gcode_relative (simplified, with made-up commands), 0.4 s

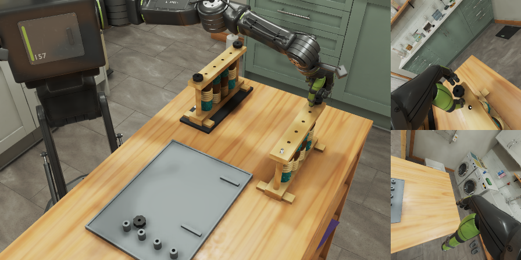R 579 -179 341, 0 0 -100, 100 0 0, 96, tips 15 -12 123, 21 106 124, 4 106 125, -13 107 122, -28 104 102. L 486 683 185, 0 0 -100, 45 -89 0, 43, tips 15 -18 125, 24 -76 126, 6 -76 126, -10 -40 66, -22 -39 59. Base. Camera 1302 27 938, -71 24 -66, 34 94 -2

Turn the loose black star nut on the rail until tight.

T1 G91 G1 X0.4 Y-0.1 Z-0.2
T2 G91 G1 X0.4 Y0.0 Z-0.7 A-0.1 B0.0 C0.7 S30.1
T2 M100 (thumb) 0.1 -7.1 0.0
T2 M100 (index) 0.0 7.3 0.0
T2 M100 (middle) 0.0 6.3 0.1
